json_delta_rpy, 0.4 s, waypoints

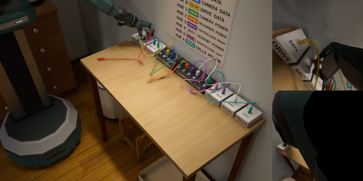R 391 721 49, 42 13 -90, -3 99 13, 2, tips 16 34 106, 18 56 109, 6 45 62. Base. Camera 1484 -60 897, -62 38 -68, 56 83 -5

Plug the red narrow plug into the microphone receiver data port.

{"arm": {"position": {"x": -7.5, "y": -0.2, "z": -5.3}, "rotation": {"roll": -0.4, "pitch": 0.2, "yaw": 0.6}, "grip": 0.00, "thumb": {"thumb_x": 4.0, "thumb_y": 14.9, "thumb_z": -7.9}, "index": {"index_x": 3.8, "index_y": -16.1, "index_z": -10.8}, "middle": {"middle_x": 0.0, "middle_y": 0.0, "middle_z": -0.1}}}
